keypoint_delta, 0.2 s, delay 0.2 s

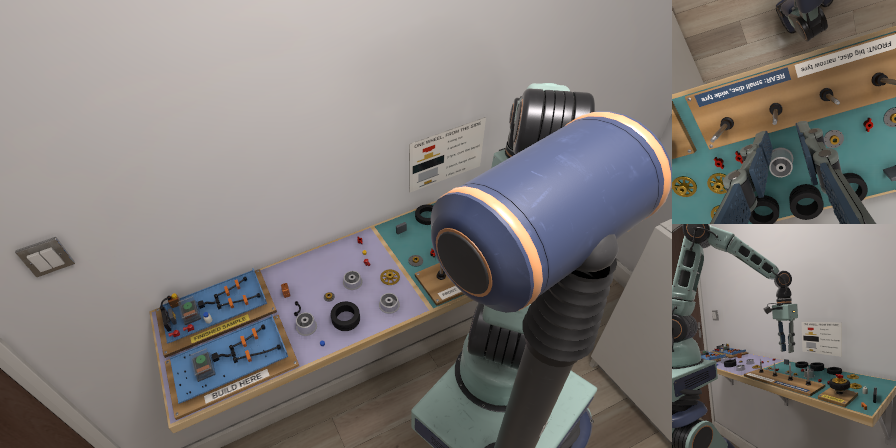R 325 848 863, -3 100 3, -93 -1 -37, 32. Base. Camera 1005, -8 70 71, 99 11 0

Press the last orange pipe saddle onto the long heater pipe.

R606501540509500481502501512
